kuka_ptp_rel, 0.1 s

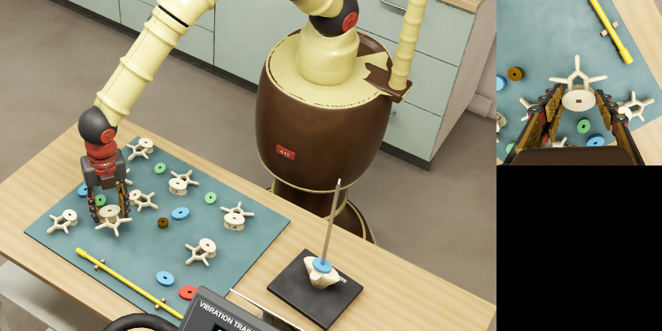R joints 16 45 12 77 0 46 -72, 702 -187 70, -1 0 -100, 83 -55 -1, 52. Torso joints 190. Base. Camera 1500 678 1417, -60 -37 -72, -57 82 5

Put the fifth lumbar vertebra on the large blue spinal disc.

PTP_REL {A1 0.00, A2 -0.17, A3 -0.09, A4 0.00, A5 -0.01, A6 0.28, A7 0.00}
GRIP(47.2)
